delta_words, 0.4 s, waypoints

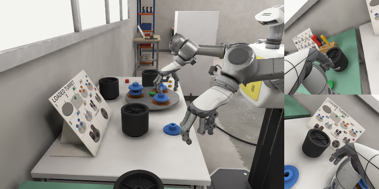R 130 380 1004, 0 100 0, -100 0 -8, 71, tips 11 7 134, 26 95 136, 7 95 136, -11 43 71. L 165 333 510, 0 100 0, 87 0 49, 71, tips 12 -8 134, 26 -94 135, 7 -94 136, -11 -44 71. Base. Camera 568, 0 38 93, 100 0 0

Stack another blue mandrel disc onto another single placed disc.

R left 3 down 2 away 2 tipaway 0 close 1t500500500i500500500m500500500r500500500 L left 3 away 2 tipaway 0 close 1t500500500i500500500m500500500r500500499 B483516500
